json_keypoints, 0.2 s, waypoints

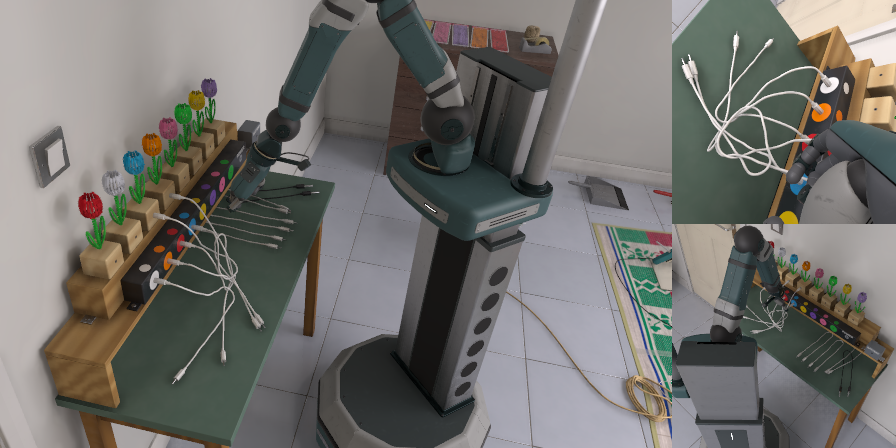R 442 -227 250, -13 -52 -84, 89 31 -33, 22, tips 17 21 106, 17 73 108, 6 43 74. Base. Camera 877 855 1040, -44 -68 -59, -86 50 7
{"arm": {"points": [457.5, -164.6, 351.5, 423.1, -233.4, 257.0, 460.4, -220.6, 243.4], "thumb": [16.9, 21.4, 106.0], "index": [16.5, 72.8, 107.6], "middle": [6.3, 43.4, 74.3]}, "base": [0.0, 0.0, 0.000]}

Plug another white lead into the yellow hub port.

{"arm": {"points": [422.3, -181.8, 333.4, 381.9, -225.5, 227.1, 423.2, -225.3, 219.6], "thumb": [16.9, 21.3, 106.0], "index": [16.4, 72.8, 108.0], "middle": [6.3, 43.3, 74.1]}}
